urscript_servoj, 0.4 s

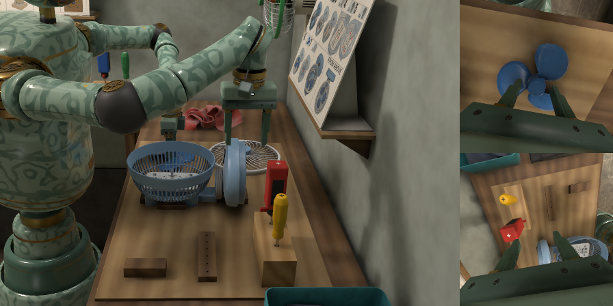R joints 107 43 -78 80 145 -139 -1, 554 -290 294, 0 -2 -100, -100 -5 0, 66. L joints 96 45 -111 127 -132 85 -125, 367 172 48, 0 -1 -100, 8 100 -1, 58. Torso joints 295. Base. Camera 449 -1219 700, 7 90 -43, 100 -6 4
servoj([1.8606, 0.7493, -1.3603, 1.4019, 2.5308, -2.4258, -0.0225]) # right
rq_move(102) # right
servoj([1.6727, 0.7884, -1.9459, 2.2172, -2.2953, 1.4914, -2.1762]) # left
rq_move(121) # left
set_torso([0.295])
set_base([0.000, 0.000, 0.0000])

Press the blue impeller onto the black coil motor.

servoj([1.8542, 0.8021, -1.3727, 1.5005, 2.5458, -2.4012, 0.0105]) # right
servoj([1.6734, 0.7879, -1.9461, 2.2180, -2.2961, 1.4926, -2.1750]) # left
set_base([0.000, 0.000, -0.0001])
